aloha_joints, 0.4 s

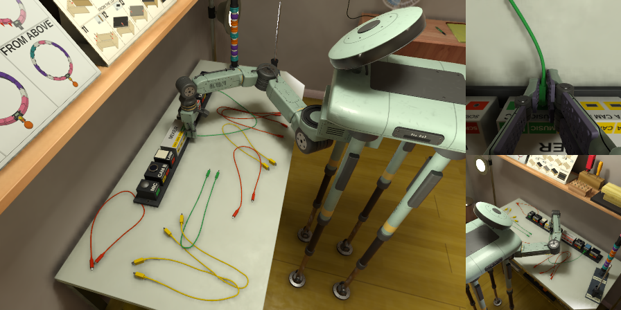R joints 50 100 -83 95 101 -96 42, 750 -12 55, 0 0 -100, -9 100 0, 10. Torso joints 582. Base. Camera 262 877 984, 21 -64 -73, -95 -31 -1
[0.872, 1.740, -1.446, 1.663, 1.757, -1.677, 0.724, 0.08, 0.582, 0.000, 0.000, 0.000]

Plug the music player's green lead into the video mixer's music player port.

[0.847, 1.736, -1.451, 1.621, 1.741, -1.671, 0.706, 0.00, 0.582, 0.000, 0.000, 0.000]
